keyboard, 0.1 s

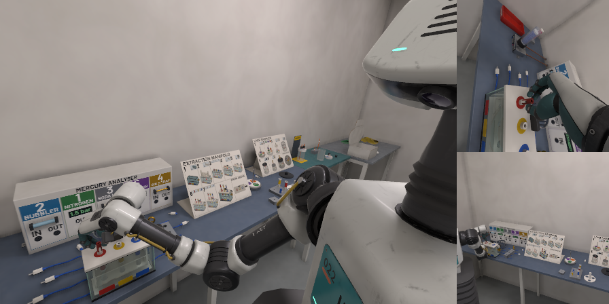R -366 508 522, -9 96 26, -99 -6 -10, 15, tips 14 33 124, 24 62 125, 6 63 125, -10 43 56, -22 42 51. Base. Camera 685, 2 33 95, 100 -7 0

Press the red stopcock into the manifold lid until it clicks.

> a7 r3 s1 z3 thumb 1 -1 0 index 0 1 0 ring 0 1 2 little 0 0 1
